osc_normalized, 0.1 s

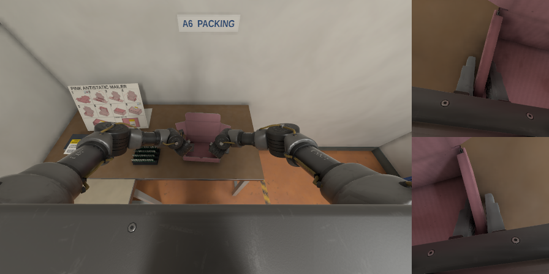R 528 -88 823, 47 -14 -87, -13 -99 9, 16. L 542 131 823, 49 8 -87, -1 -100 -10, 16. Base. Head 0 58. Camera 108 0 1620, 54 0 -84, 0 -100 0

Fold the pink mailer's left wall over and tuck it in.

[0.007, 0.005, 0.025, 0.013, 0.000, 0.028, 0.44, 0.000, -0.005, 0.055, -0.012, 0.001, -0.014, 0.63, 0.000, 0.000, 0.000, 0.000, 0.000]
